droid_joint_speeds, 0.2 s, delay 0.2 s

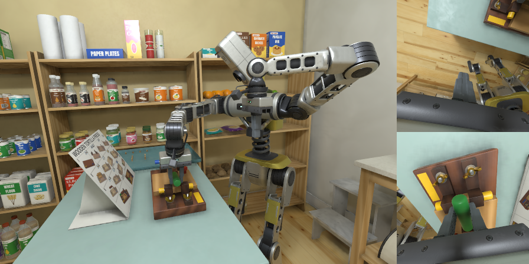R joints 87 -1 -93 45 -93 100 -13, 531 -51 104, -14 -22 -97, 86 -51 -1, 28. L joints 138 47 -120 112 -58 87 27, 378 200 287, 0 0 -100, -48 -88 0, 0. Torso joints 455. Base. Camera 983 541 439, -69 -70 -20, -71 71 -4

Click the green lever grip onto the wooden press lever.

[0.00, -0.01, 0.00, -0.01, 0.00, 0.00, -0.01, 0.62, 0.00, 0.00, 0.00, 0.00, 0.00, 0.00, 0.00, 1.00, 0.000, 0.000, 0.000, 0.00]
